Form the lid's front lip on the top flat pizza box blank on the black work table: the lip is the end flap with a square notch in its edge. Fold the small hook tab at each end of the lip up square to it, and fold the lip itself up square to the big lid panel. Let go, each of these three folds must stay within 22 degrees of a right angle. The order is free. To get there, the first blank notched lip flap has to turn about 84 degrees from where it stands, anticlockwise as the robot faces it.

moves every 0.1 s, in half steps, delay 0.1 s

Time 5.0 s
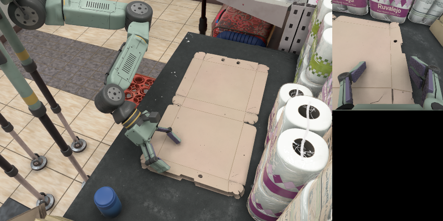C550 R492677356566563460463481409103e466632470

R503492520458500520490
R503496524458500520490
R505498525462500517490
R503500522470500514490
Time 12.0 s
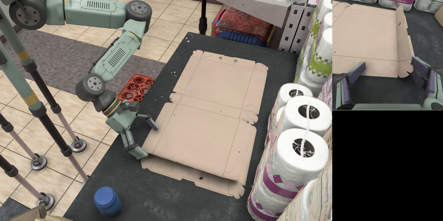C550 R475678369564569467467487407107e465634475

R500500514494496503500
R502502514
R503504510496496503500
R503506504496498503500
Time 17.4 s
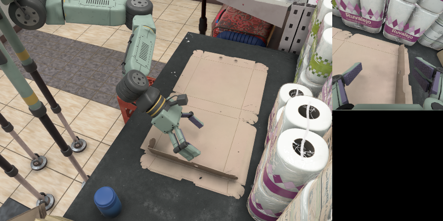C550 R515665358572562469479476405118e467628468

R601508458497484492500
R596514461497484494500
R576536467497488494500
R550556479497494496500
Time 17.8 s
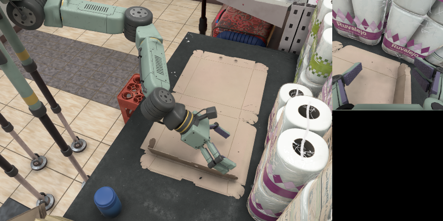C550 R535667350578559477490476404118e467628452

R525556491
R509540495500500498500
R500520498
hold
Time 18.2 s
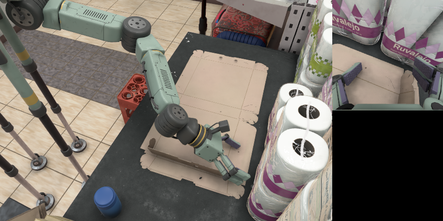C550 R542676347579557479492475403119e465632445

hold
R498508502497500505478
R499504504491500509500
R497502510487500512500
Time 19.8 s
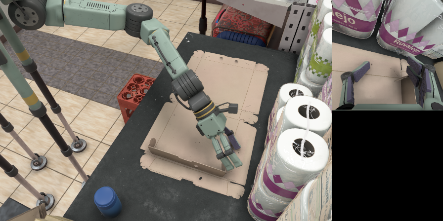C550 R539674352553565446470455416095e466631466

hold
R504504497500490500523
R507498495500482500500
R503476494500486500500
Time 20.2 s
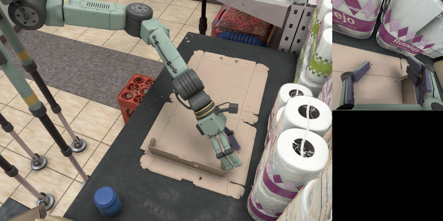C550 R539674352553565446471454416096e466632466

R496452501
R469436512504500497500e505462525
R442438522507502495500
R415454530511504492500
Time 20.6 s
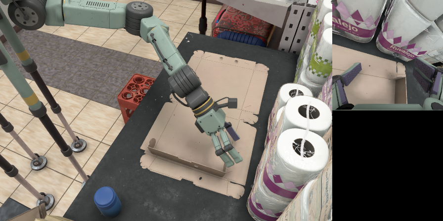C550 R537666352557565450476455414120e467628466

R408470533511506492500
R402478536511506492500
R398478536513506492500
R398480536513506492500
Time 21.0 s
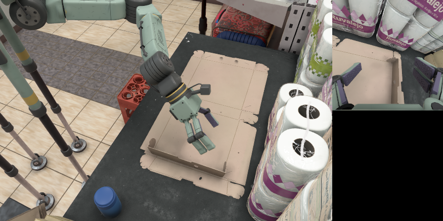C550 R519658358559565453470463412120e467623476

R400480536513504492500
R402480536511504492500
R409482531511504494500
R423486527509504495500
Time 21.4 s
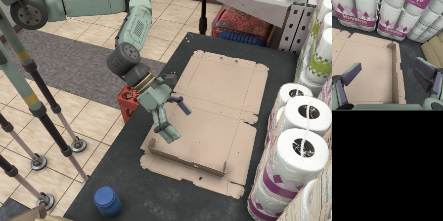C550 R499653366562565456466472410120e466620483

R444490520508504497500
R463494513506502497500
R481496507
hold
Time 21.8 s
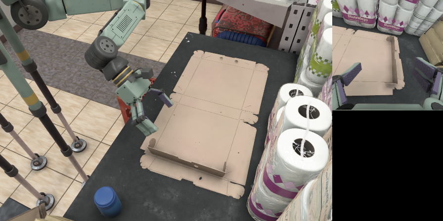C550 R487651370563565458463478410120e465617485

R498500500
hold
hold
hold
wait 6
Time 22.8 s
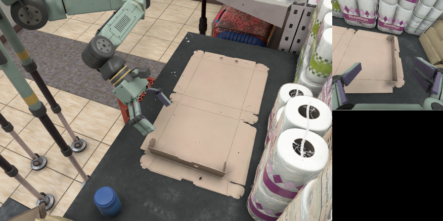C550 R486651370563565458463478410120e466616484

hold
hold
hold
hold
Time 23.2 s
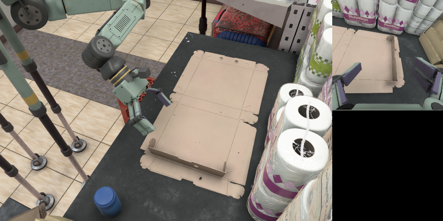C550 R486651370563565458463478410120e466616484

hold
hold
hold
hold
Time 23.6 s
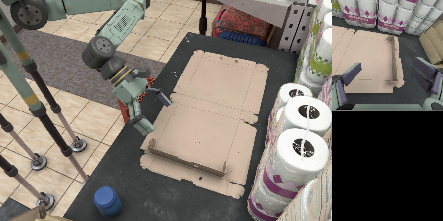C550 R486651370563565458463478410120e466616484

done
